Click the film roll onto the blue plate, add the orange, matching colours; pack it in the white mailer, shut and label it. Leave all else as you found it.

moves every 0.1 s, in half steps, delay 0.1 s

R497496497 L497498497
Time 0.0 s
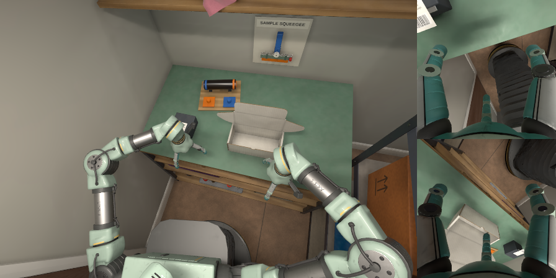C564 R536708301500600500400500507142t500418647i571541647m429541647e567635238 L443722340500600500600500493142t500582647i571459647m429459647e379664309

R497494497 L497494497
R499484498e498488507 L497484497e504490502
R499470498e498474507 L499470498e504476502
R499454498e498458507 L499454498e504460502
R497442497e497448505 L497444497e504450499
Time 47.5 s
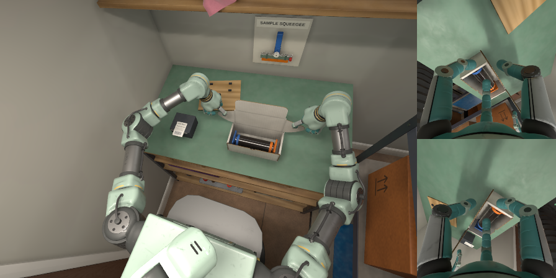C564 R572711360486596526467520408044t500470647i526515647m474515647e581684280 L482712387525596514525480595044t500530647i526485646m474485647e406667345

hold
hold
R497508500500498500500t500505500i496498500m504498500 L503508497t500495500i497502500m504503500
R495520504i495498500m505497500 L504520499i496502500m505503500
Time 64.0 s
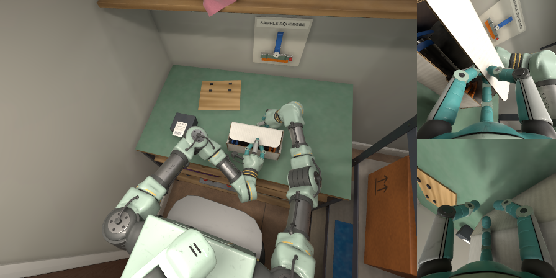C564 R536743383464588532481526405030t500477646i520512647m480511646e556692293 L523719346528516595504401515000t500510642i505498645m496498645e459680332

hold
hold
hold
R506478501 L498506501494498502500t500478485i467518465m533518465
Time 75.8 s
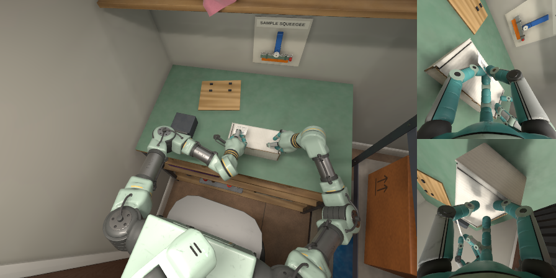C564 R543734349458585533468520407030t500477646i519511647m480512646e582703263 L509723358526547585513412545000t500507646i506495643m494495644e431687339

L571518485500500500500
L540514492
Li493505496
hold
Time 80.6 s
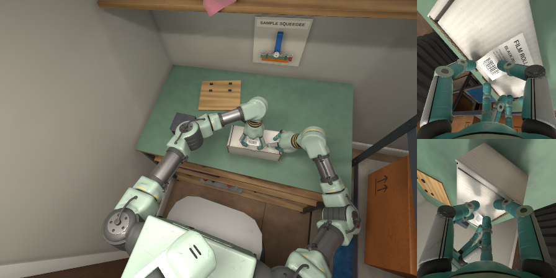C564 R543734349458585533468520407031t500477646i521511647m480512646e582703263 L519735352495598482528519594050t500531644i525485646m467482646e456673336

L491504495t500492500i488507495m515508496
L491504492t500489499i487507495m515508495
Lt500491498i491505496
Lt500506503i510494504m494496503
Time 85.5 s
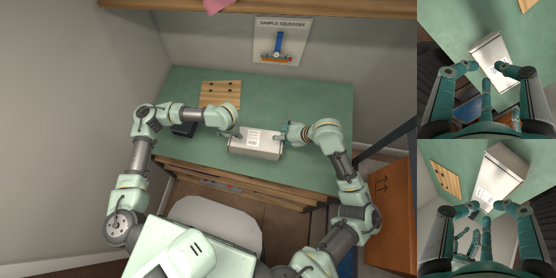C564 R547709347460583539466526409030t500477646i520512646m480512646e591691263 L496708355507597525522474594034t500525647i521488646m479487646e422656347

done
